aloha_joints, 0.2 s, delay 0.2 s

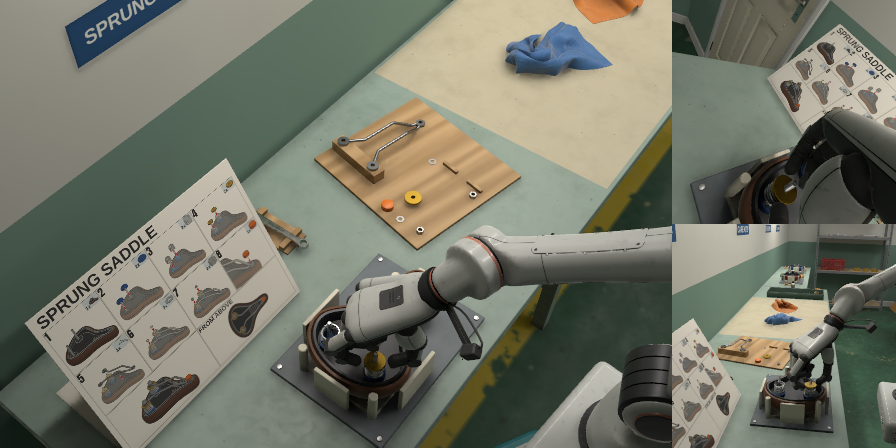R joints -25 -19 137 17 31 -44, 426 238 97, 3 3 -100, 74 67 4, 23, tips 24 35 154, 24 98 157, 9 62 105, -14 57 93, -30 55 84. Torso joints 371. Base. Camera 9 748 1256, 44 -45 -77, -72 -70 -1
[-0.428, -0.339, 2.391, 0.299, 0.541, -0.770, 0.17, 0.024, 0.035, 0.154, 0.024, 0.098, 0.157, 0.009, 0.062, 0.105, -0.014, 0.057, 0.093, -0.030, 0.055, 0.084, 0.371, 0.000, 0.000, 0.000]

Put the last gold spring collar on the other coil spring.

[-0.408, -0.390, 2.306, 0.174, 0.687, -0.711, 0.19, 0.024, 0.033, 0.154, 0.023, 0.100, 0.156, 0.009, 0.062, 0.105, -0.014, 0.057, 0.093, -0.030, 0.055, 0.084, 0.371, 0.000, 0.000, 0.000]
